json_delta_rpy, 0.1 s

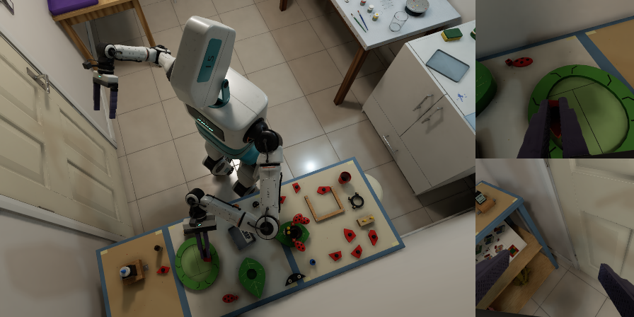R 368 -429 233, 68 34 -65, 12 -93 -36, 128. L 503 303 65, 51 60 -62, 77 -64 1, 13. Base. Camera 458 495 1339, -26 -28 -92, -67 74 -3

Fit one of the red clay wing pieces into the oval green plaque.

{"left": {"position": {"x": 0.0, "y": -0.7, "z": -1.0}, "grip": 0.00}}
